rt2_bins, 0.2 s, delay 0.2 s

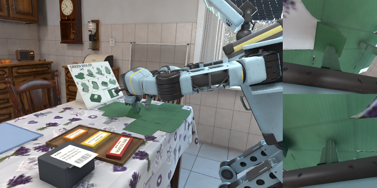R 609 -54 16, 4 34 -94, -7 -94 -34, 0. L 618 106 46, -3 -43 -90, -8 -90 43, 0. Base. Camera 201 1069 394, 37 -90 -24, -92 -38 3

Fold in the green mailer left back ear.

0 126 103 146 109 129 127 255 128 125 121 128 128 128 254 128 128 128
